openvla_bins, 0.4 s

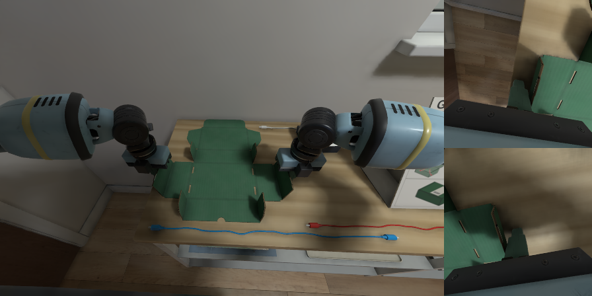R 210 96 501, 1 67 74, 100 0 -1, 0. L -205 88 511, 1 67 74, 100 6 -6, 0. Base. Camera 453, 0 -67 -74

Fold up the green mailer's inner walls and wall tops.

115 130 131 128 124 123 0 141 131 130 128 131 131 0 128 128 128
